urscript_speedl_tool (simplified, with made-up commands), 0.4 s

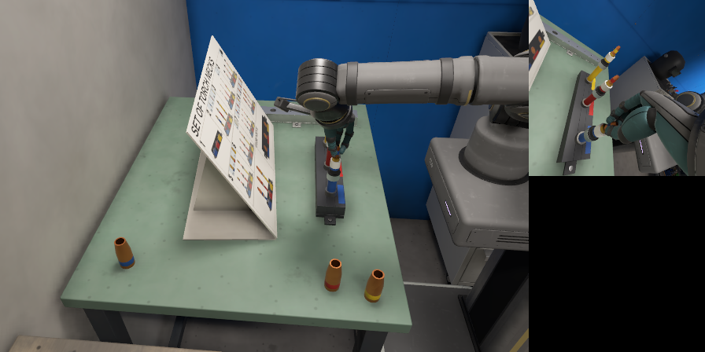R 142 472 645, 2 100 0, 64 -1 77, 2, tips 13 31 104, 20 46 105, 5 46 105. Base. Camera 627, 0 64 77, 100 0 0

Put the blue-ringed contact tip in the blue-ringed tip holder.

speedl(in_tool([-0.001, 0.000, 0.001, -0.01, 0.02, -0.73]), a=5)
rq_move(255)
set_thumb([0.000, 0.000, 0.000])
set_index([0.000, 0.000, 0.000])
set_middle([0.000, 0.000, 0.000])
set_base([0.000, 0.000, 0.000])
